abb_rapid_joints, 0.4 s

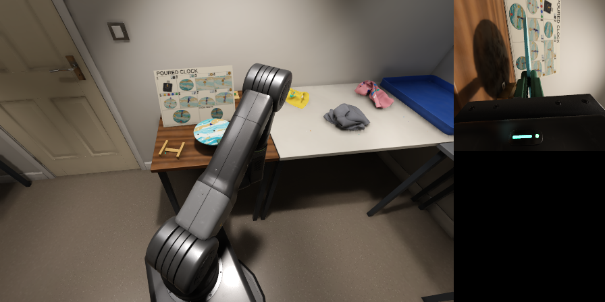R joints 56 67 106 129 84 -84, 498 -266 92, 100 -9 -2, 2 -1 100, 5. Torso joints 472. Base. Camera -96 -35 714, 62 -28 -73, -41 -91 0
MoveAbsJ [55.8,66.7,105.7,129.0,83.9,-83.8], vmax, fine, tool0;
g_MoveTo 4.7;
Set_torso [472.1];
Set_base [0.0,0.0,0.0];

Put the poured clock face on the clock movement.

MoveAbsJ [62.6,65.9,100.9,132.0,79.5,-80.3], vmax, fine, tool0;
g_MoveTo 0.1;
